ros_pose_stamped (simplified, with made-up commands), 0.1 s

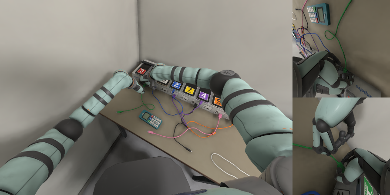R 634 -86 782, 12 -10 -99, 61 80 -1, 5, tips 15 27 90, 15 51 91, 5 37 53. L 602 -46 819, 79 -19 -58, 53 68 50, 18, tips 14 -18 90, 14 -61 91, 5 -36 62. Base. Head -9 46. Camera 154 -13 1329, 57 -10 -82, -15 -99 2
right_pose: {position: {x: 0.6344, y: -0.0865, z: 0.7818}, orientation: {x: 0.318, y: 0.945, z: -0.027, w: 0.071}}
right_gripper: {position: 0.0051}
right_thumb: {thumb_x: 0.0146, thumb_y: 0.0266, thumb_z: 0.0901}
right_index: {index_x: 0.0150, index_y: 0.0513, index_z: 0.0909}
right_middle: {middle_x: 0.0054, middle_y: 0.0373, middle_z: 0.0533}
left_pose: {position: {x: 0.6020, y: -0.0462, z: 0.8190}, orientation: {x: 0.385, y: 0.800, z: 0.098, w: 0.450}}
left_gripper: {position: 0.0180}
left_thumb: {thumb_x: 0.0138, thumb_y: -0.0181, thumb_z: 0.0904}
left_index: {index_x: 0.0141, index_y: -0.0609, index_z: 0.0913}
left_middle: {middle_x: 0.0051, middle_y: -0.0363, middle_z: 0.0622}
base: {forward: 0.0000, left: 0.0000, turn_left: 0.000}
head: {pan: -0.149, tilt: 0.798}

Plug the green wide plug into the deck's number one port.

right_pose: {position: {x: 0.6360, y: -0.0878, z: 0.7799}, orientation: {x: 0.314, y: 0.946, z: -0.026, w: 0.075}}
right_gripper: {position: 0.0000}
right_thumb: {thumb_x: 0.0146, thumb_y: 0.0336, thumb_z: 0.0869}
right_index: {index_x: 0.0161, index_y: 0.0444, index_z: 0.0876}
right_middle: {middle_x: 0.0054, middle_y: 0.0369, middle_z: 0.0536}
left_pose: {position: {x: 0.6070, y: -0.0492, z: 0.8162}, orientation: {x: 0.384, y: 0.800, z: 0.098, w: 0.449}}
left_gripper: {position: 0.0177}
left_thumb: {thumb_x: 0.0138, thumb_y: -0.0179, thumb_z: 0.0904}
left_index: {index_x: 0.0141, index_y: -0.0610, index_z: 0.0913}
